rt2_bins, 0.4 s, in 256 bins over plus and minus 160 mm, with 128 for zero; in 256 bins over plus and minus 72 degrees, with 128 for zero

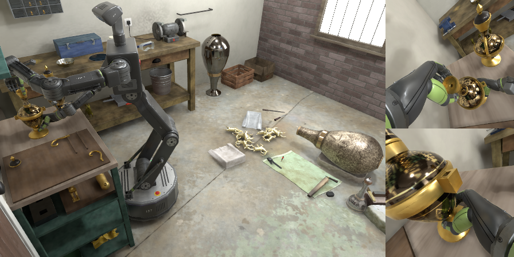R 600 14 841, 65 61 -45, 68 -73 0, 34, tips 15 20 124, 24 68 125, 7 69 125, -10 43 56, -22 42 51. L 597 17 1097, 0 0 -100, -52 86 0, 47, tips 16 -17 124, 21 -78 126, 4 -79 126, -12 -71 122, -28 -73 109. Base. Camera -20 1547 1785, -19 -79 -58, -97 24 0

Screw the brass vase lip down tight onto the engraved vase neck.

0 128 128 128 128 128 128 205 128 128 128 128 128 128 128 128 128 128 128 128 128 128 128 128 129 128 128 128 73 170 128 128 128 128 128 128 128 128 128 128 128 128 128 128 128 128 128 128
